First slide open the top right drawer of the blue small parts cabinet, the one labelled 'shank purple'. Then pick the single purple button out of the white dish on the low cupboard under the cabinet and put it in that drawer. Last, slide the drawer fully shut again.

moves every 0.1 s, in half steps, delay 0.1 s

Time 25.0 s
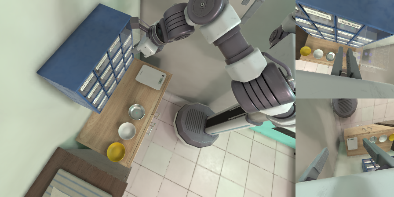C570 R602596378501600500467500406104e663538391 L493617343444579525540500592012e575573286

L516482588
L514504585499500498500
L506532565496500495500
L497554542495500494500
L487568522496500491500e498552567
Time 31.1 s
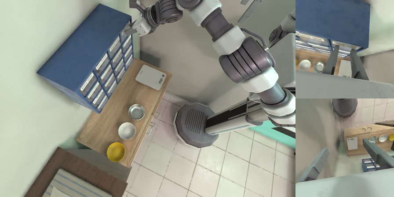C570 R602596379501600500467500406104e663538391 L487619372435570530542500591036e574578305

L586482461504500509500
L566488471
L541496484502500503500
L516500495
hold
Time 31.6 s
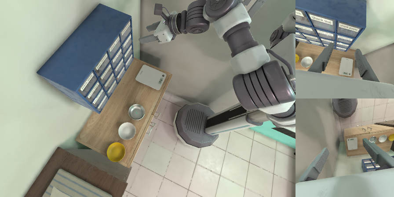C570 R603596378500600500467500406104e663538391 L504616363430564532542500591063e575573285

hold
L506498498
hold
hold
L503498500
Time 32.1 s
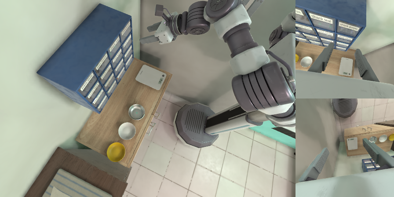C570 R602596378501600500467500406104e663538391 L504616363430564532542500591063e575573284

hold
hold
hold
hold
hold
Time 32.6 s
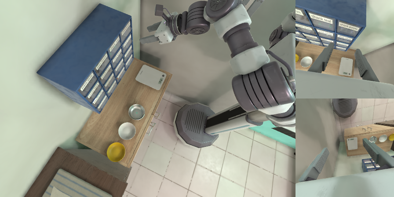C570 R602596379501600500467500406104e663538391 L504616364430564532542500591063e575573284

hold
hold
hold
hold
hold
hold
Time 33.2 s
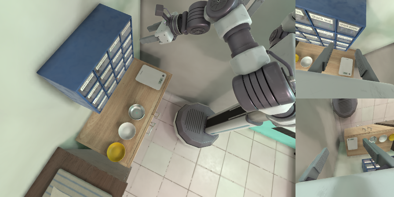C570 R602596378501600500467500406104e663538391 L504616363430564532542500591063e575573284

done
